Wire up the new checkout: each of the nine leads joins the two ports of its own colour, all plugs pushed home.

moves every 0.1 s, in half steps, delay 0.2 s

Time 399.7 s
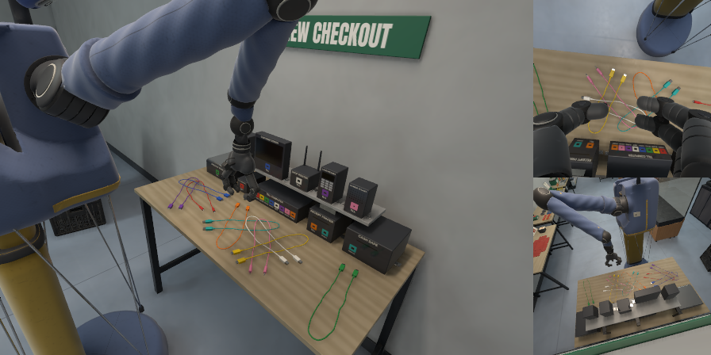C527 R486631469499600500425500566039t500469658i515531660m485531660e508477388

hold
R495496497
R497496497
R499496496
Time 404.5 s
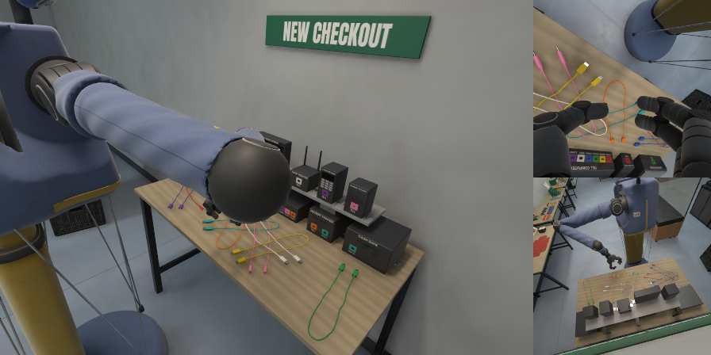C527 R471654467478594527406473520039t500468658i515531660m485531660e498547340

R458514546509476501500e516548528
R461510542508478499500e515538525
R463508540508478499500e515532527
R461506541508478499500e515534533
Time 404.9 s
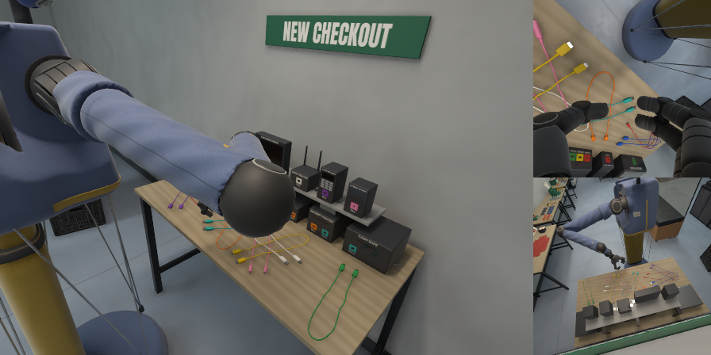C527 R463657476473592529404471503039t500468658i515531660m485531660e502558347

R463504540508478499500e515530533
R463504540508476499500e516528535
R463502542509476497500e517524539
R463502540509476497500e516522541
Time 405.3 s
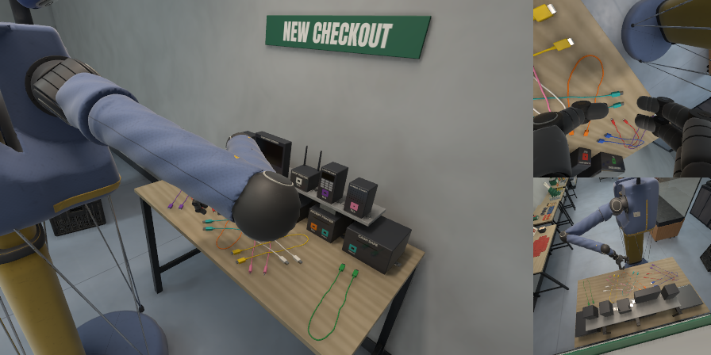C527 R455659485468590530405472484039t500468658i515531660m485531660e506566356

R463500540508474497500e519522544
R464500537507474496500e520518546
R464500537507474496500e522512546
R465498535507474496500e520510546
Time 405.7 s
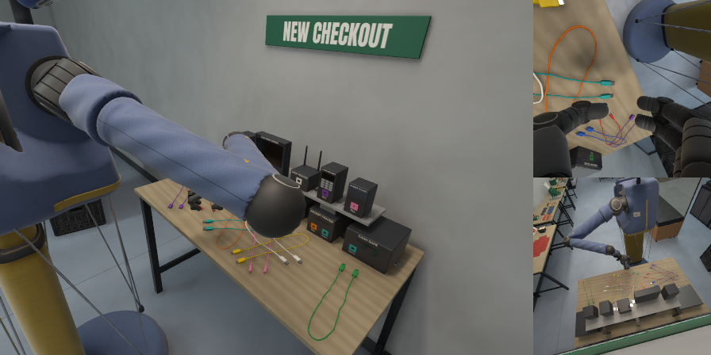C527 R447660494465589529410476465039t500468658i515531660m485531660e510572367

R467496532507474496500e518508549
R467496532506474494500e520504548
R468496530506474494500e519500551
R470496529506474494500e518498553
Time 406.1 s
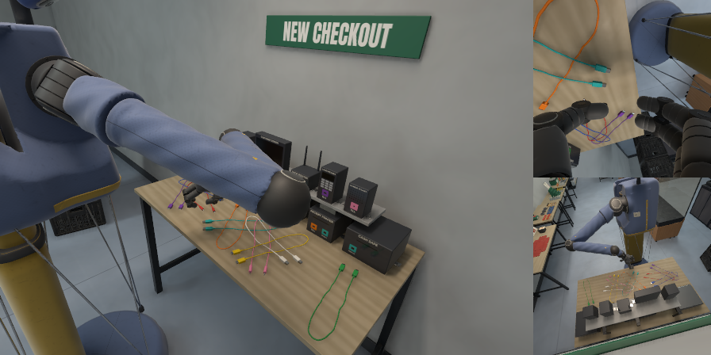C527 R440660501463589527418482447039t500468658i515531660m485531660e515575380

R473496526506474492500e518494553
R476496523504474492500e518492553
R476496523504476492500e517488551
R478496522504476492500e515486552
